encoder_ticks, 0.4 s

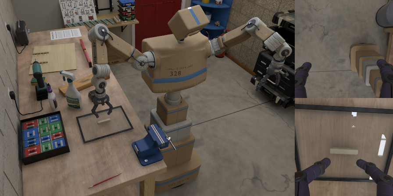R joints 20 137 -58 129 -40 18 14, 126 -553 966, 0 1 -100, -1 100 1, 51, tips 0 -35 146, 0 33 147. L joints 142 20 -145 67 -84 55 -153, 440 356 1147, 0 0 -100, 0 -100 0, 126, tips 0 75 146, 0 -74 147. Torso joints 500. Base. Camera 1202 -752 1965, -71 32 -63, 39 92 2
2278,3609,1388,3517,1592,2252,2212,51,0,-35,146,0,33,147,3660,2272,395,2813,1097,2669,303,126,0,75,146,0,-74,147,500,0,0,2048

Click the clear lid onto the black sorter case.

2278,3555,1335,3512,1610,2186,2205,91,0,-54,146,0,53,147,3659,2272,394,2812,1098,2670,302,126,0,75,146,0,-74,147,500,0,0,2048
